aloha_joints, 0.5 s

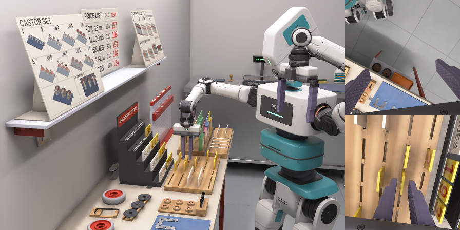R joints 100 69 -107 114 -90 82 -7, 404 -330 73, 0 0 -100, 78 -63 0, 22. L joints 163 49 -122 94 -44 115 -138, 330 300 444, 0 0 -100, 0 100 0, 128. Torso joints 384. Base. Camera 1277 1258 807, -43 -86 -27, -89 45 -1
[2.851, 0.862, -2.126, 1.633, -0.767, 2.011, -2.417, 1.00, 1.742, 1.206, -1.863, 1.990, -1.569, 1.425, -0.116, 0.17, 0.384, 0.000, 0.000, 0.000]

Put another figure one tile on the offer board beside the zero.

[2.852, 0.853, -2.124, 1.614, -0.763, 2.021, -2.422, 1.00, 1.788, 1.197, -1.953, 1.989, -1.573, 1.370, -0.115, 0.17, 0.379, 0.000, 0.000, 0.000]
